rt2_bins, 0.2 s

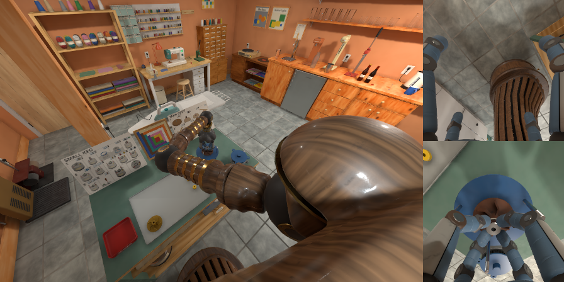R 702 -447 976, 0 0 -100, 12 -99 0, 21, tips 0 -21 178, 21 0 177, 0 20 177, -20 0 177. L 50 563 867, 0 0 -100, 97 23 0, 195, tips 0 110 179, 110 0 179, 0 -110 179, -110 0 179. Base. Head -36 46. Camera 100 -47 1791, 56 -41 -72, -59 -81 0

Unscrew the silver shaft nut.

0 129 128 127 128 128 204 247 128 128 128 128 128 128 128 128 128 128 128 128 128 128 128 128 128 128 0 128 128 128 128 128 128 128 128 128 128 128 128 128 128 128 128 128
